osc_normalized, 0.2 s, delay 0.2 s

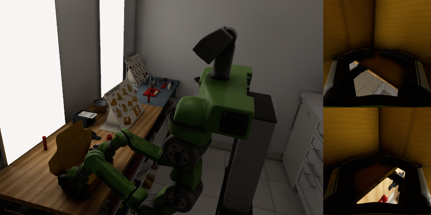R 611 -119 28, 68 0 -73, 73 -1 68, 12, tips 19 -14 130, 18 14 130, -18 14 130, -18 -14 131. L 608 114 29, 62 -3 -79, -79 -4 -61, 12, tips 18 14 131, 18 -14 131, -18 -14 130, -18 14 131. Base. Camera -18 826 848, 26 -88 -40, -94 -32 8

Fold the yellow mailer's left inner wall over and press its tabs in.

[0.001, -0.003, 0.000, 0.000, 0.000, 0.000, 0.80, 0.000, 0.000, 0.000, 0.000, 0.000, 0.000, 0.000, 0.000, 0.000, 0.000, 0.000, 0.000, -0.002, 0.006, 0.002, 0.017, -0.006, 0.002, 0.80, 0.000, 0.000, 0.000, 0.000, 0.000, 0.000, 0.000, 0.000, 0.000, 0.000, 0.000, 0.000, 0.000, 0.000, 0.000]
